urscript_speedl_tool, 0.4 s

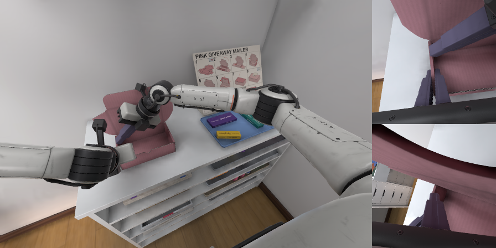R -249 387 345, -69 72 -7, 62 64 46, 0. L -243 422 299, -26 75 60, 92 0 40, 6. Base. Head -22 42. Camera 451, 0 67 75, 100 0 0

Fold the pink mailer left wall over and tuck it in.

speedl(in_tool([0.005, -0.012, -0.193, -0.16, -0.04, 0.48]), a=5) # right
rq_move(255) # right
speedl(in_tool([0.015, 0.001, -0.018, 0.00, 0.00, 0.00]), a=5) # left
rq_move(251) # left
set_base([0.000, 0.000, 0.000])
set_head([0.00, 0.00])
